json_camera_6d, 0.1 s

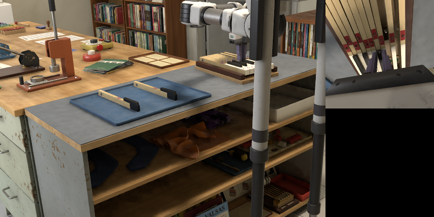R 365 -235 2058, 6 94 34, 85 -23 47, 15. Camera 573, -5 -94 -34
{"arm": {"position": [0.365, -0.235, 2.058], "rotation": [-0.517, -0.260, 0.816, 0.854, -0.228, 0.468], "gripper": 0.015}}

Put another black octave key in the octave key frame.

{"arm": {"position": [0.364, -0.241, 2.056], "rotation": [-0.518, -0.260, 0.815, 0.853, -0.230, 0.469], "gripper": 0.024}}
